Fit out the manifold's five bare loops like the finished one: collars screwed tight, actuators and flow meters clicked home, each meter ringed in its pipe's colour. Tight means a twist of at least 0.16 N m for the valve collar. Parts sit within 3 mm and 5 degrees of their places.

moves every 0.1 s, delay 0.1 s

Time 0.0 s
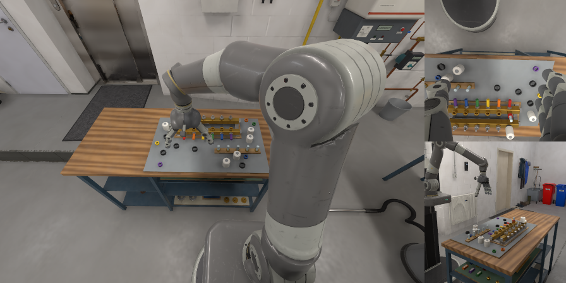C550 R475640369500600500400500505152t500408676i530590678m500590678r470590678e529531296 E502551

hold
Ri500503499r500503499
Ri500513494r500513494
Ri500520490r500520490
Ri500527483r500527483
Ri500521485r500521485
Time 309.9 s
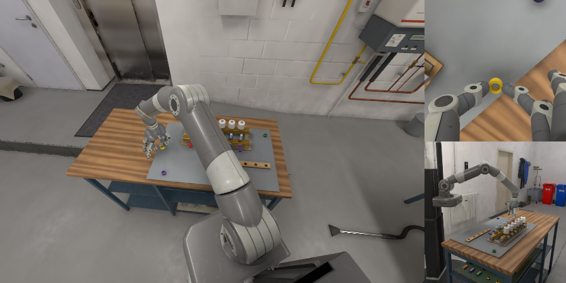C550 R421703410502600502417503444021t500478676i530598675m500522678r470598675e483579355 E478551

R535481507
R547478509
R553476511
R555476511
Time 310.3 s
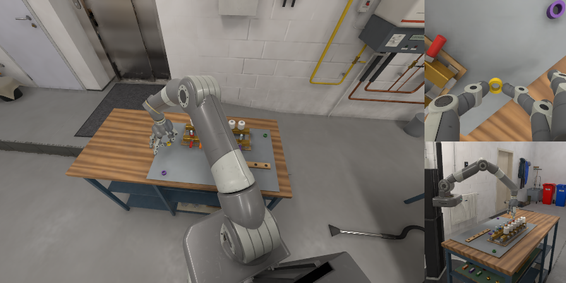C550 R438694414502600502417503444020t500478676i530598675m500522678r470598675e496568353 E478551

R555477510
R555478510
R554478511
R554479511
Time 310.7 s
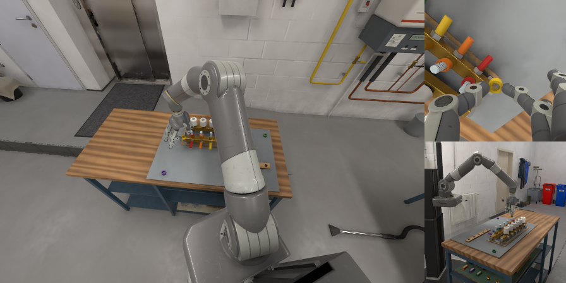C550 R462684418502600502417503444020t500478676i530598675m500522678r470598675e510559350 E478551

R555481511
R556484511
R555493511499500500500
R549505509
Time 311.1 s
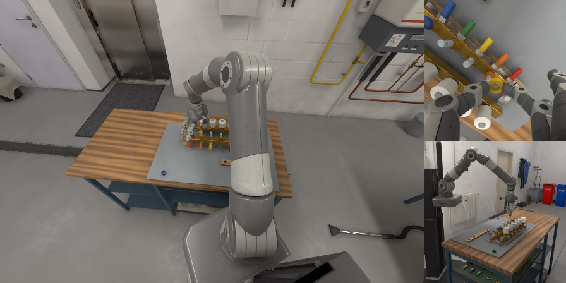C550 R487676423502600502417503444020t500478676i530598675m500522678r470598675e523554347 E478551

R530515506
R511520502
R500514500
hold
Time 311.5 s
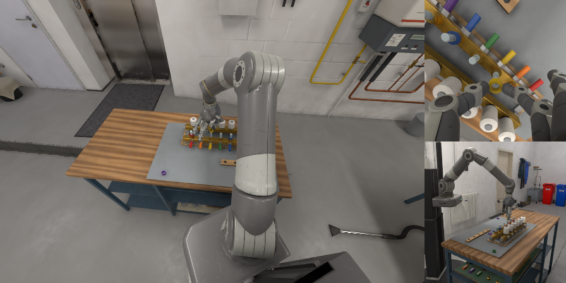C550 R498683425502600501417502444020t500478676i530598675m500522678r470598675e527557349 E478551

hold
hold
hold
hold
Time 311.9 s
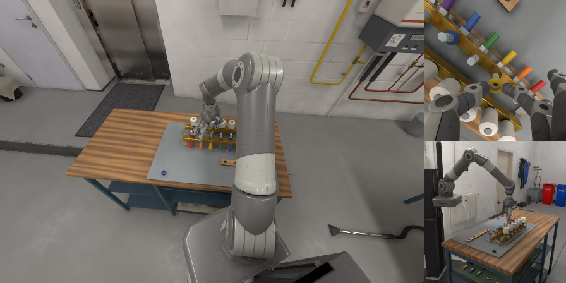C550 R498683425502600501417502444020t500478676i530598675m500522678r470598675e526557349 E478551

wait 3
R500502500
R500504500500500499500
R500505500
R500505500
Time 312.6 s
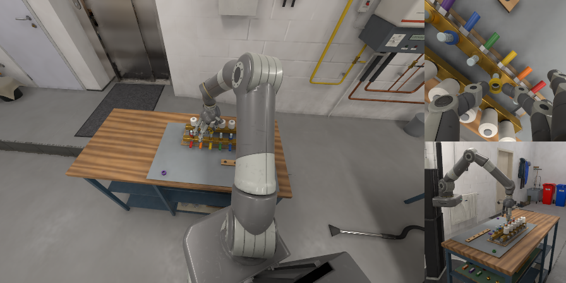C550 R498684425503600501417503444020t500478676i530598675m500522678r470598675e526557350 E478551

R501506500
R500509500
R500511500
R500512500
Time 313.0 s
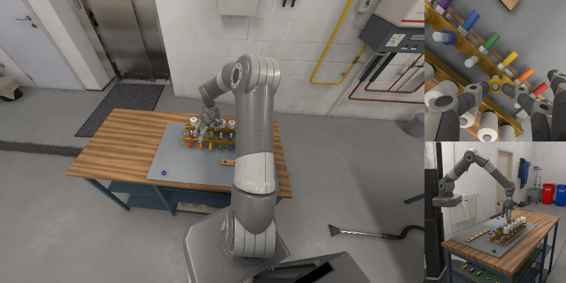C550 R498688425503600501417503444020t500478676i530598675m500521678r470598675e526559351 E478551

R500512499
R500511500
R500508500
R500505500
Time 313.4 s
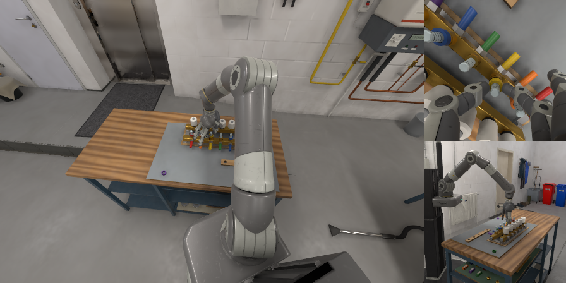C550 R498693425503600501417503444020t500478676i530598675m500521678r470598675e525561353 E478551

hold
hold
hold
Rt500504498m500494498r500499500
R500500500500501500500t500501500m500498500
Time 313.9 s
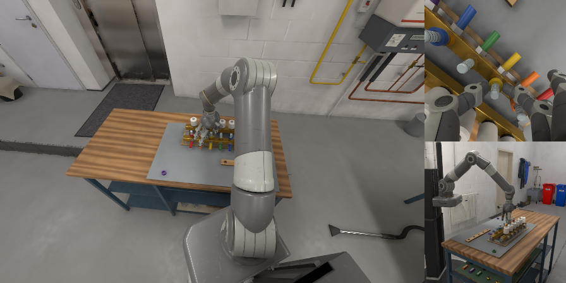C550 R498694425503600501417503444021t500478676i530598675m500522678r470597676e525562353 E478551

Rt500499500m500501500r500501500
Rt500498500m500502500r500501500
Rt500497500m500503500
Rt500496500m500504500
Rt500493500i500513492m500506500r500513492
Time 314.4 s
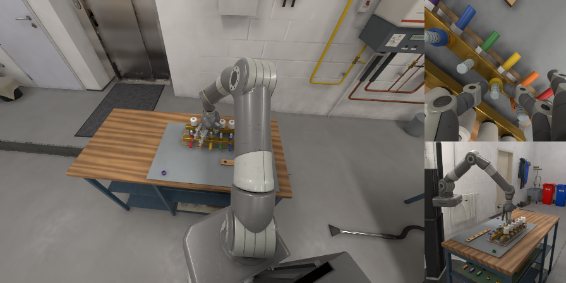C550 R498694425503600501416503445027t500474676i530598675m500525678r470598675e525562353 E478551

Ri500519488m500504500r500519488
R500499500i500520487r500519487
R499490500i500514490m500501500r500513490
R498478498i500508493r500509493
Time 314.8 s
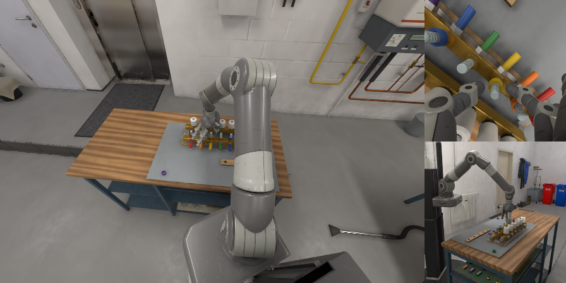C550 R498692425503600501417503445037t500469676i530620661m500529678r470619662e525561353 E478551

R485472487i500504496
R469473474i500504496r500503497
R457486464i500505496
R452501459
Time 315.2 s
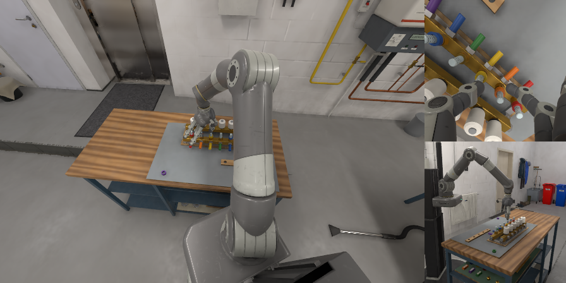C550 R486682415503600502416503445037t500469676i530621660m500529678r470624658e520552345 E478551

R450512459
R451515459
R451516459499499501500
R451516459
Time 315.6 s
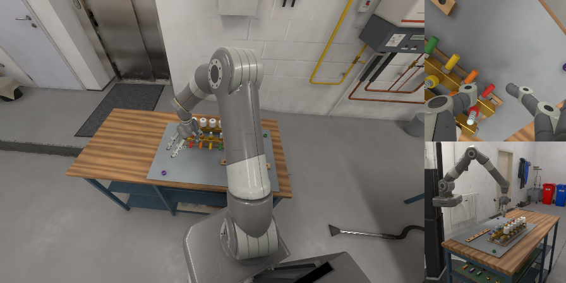C550 R464688397503600501417503445037t500469676i530625657m500529678r470624657e509551342 E478551

R452518459
R452519460
R451519460
R453519460
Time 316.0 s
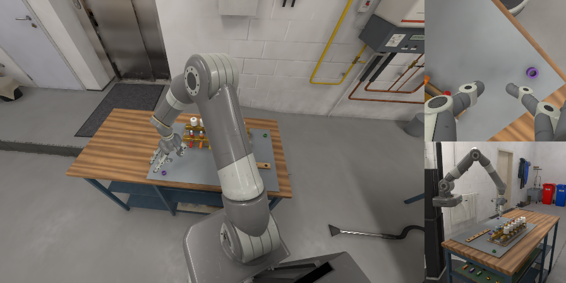C550 R442696379503600501417502445037t500469676i530625657m500529678r470624657e494554340 E478551

R463517468
R475515479
R487509490
hold
